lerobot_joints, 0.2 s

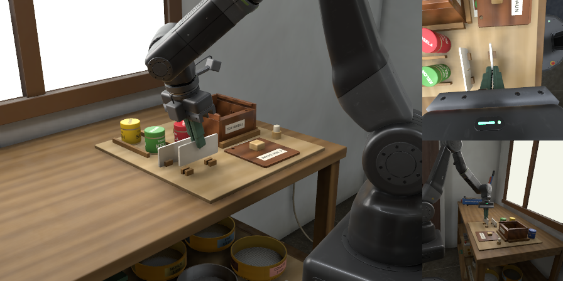R joints -16 31 99 -17 58 125, 487 6 76, -5 -28 -96, -99 16 0, 3. Torso joints 373. Base. Camera -143 815 474, 55 -75 -36, -81 -59 -1
{"j1.pos": -15.5, "j2.pos": 31.4, "j3.pos": 98.8, "j4.pos": -16.9, "j5.pos": 57.9, "j6.pos": 125.0, "grip.pos": 3, "t1.pos": 373.4, "forward.pos": 0.0, "left.pos": 0.0, "turn_left.pos": 0.0}

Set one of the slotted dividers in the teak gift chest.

{"j1.pos": -14.2, "j2.pos": 27.9, "j3.pos": 95.4, "j4.pos": -16.1, "j5.pos": 64.4, "j6.pos": 121.6, "grip.pos": 0, "t1.pos": 373.4, "forward.pos": -0.1, "left.pos": 0.2, "turn_left.pos": 0.0}
